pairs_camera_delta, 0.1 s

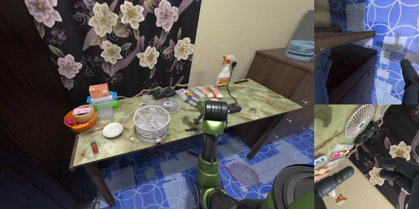R 186 -11 714, -34 -29 89, -77 -45 -44, 42, tips 0 -30 130, 12 29 131, -12 29 131. L -318 598 725, -14 40 91, 23 90 -36, 126, tips 0 75 145, 12 -74 147, -12 -74 147. Camera 1299, 0 -80 -61

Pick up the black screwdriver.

R: position x=+6 y=+10 z=-8 rotation rx=+6.7 ry=-1.0 rz=+31.9 grip=+1 thumb thumb_x=+0 thumb_y=-1 thumb_z=+0 index index_x=+0 index_y=+1 index_z=+0 middle middle_x=+0 middle_y=+1 middle_z=+0 | L: position x=+0 y=+0 z=+0
